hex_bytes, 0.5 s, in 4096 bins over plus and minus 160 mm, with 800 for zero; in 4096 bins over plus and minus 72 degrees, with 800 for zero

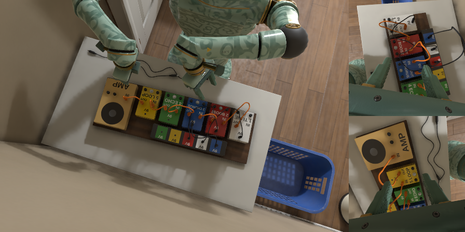R -162 862 306, -8 100 2, 30 0 96, 58. L 117 859 247, 38 87 -33, -63 -1 -77, 58. Base. Camera 1944, 0 98 17, 100 0 0

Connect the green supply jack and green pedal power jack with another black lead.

7FF7FF8008008008007868008008008008008007876C56DB815
